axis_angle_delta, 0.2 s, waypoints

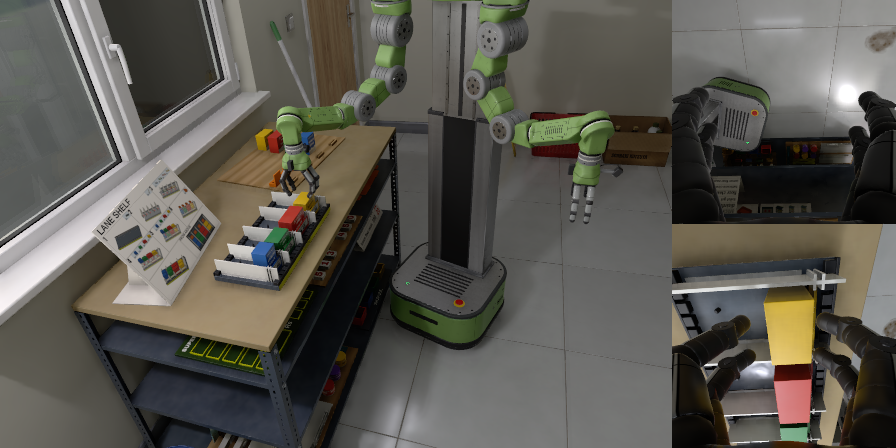R 576 -271 113, 1 2 -100, -28 96 1, 57, tips 18 -37 146, 18 37 146, -18 37 147, -18 -37 146. L 213 528 88, 0 0 -100, 97 26 0, 126, tips 18 74 147, 18 -74 147, -18 -74 147, -18 74 147. Base. Camera 1617 781 957, -62 -55 -56, -60 79 -10

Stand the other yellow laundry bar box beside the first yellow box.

right position: -3.0 -4.4 2.0; rotation: -0.04 0.06 -1.00 7.7; gripper: 8.4; thumb: 0.0 -1.4 0.0; index: 0.0 1.5 0.0; middle: 0.0 1.5 0.0; ring: 0.0 -1.5 0.0
left position: -0.1 -0.1 0.1; rotation: -0.13 -0.16 -0.98 0.6
base: 0.0 0.0 0.0
